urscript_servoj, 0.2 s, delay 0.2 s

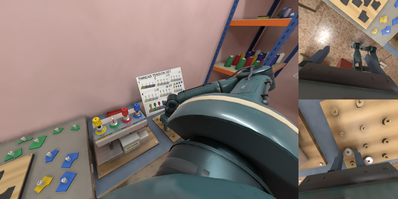R joints 70 103 -105 123 75 -59 43, 241 -451 819, 0 1 -100, -34 -94 0, 33. L joints -6 114 26 123 119 -91 40, 323 329 1112, 0 0 -100, 0 -100 0, 110. Torso joints 398. Base. Head -51 37. Camera 84 -68 1340, 50 -62 -60, -78 -63 0
servoj([1.2264, 1.7988, -1.8279, 2.1400, 1.3009, -1.0355, 0.7552]) # right
rq_move(179) # right
servoj([-0.1132, 1.9832, 0.4460, 2.1486, 2.0851, -1.5964, 0.7020]) # left
rq_move(0) # left
set_torso([0.398])
set_base([0.000, 0.000, 0.0000])
set_head([-0.8898, 0.6467])

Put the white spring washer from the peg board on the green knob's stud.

servoj([1.2184, 1.7888, -1.8376, 2.1321, 1.2916, -1.0194, 0.7616]) # right
set_head([-0.8875, 0.6469])
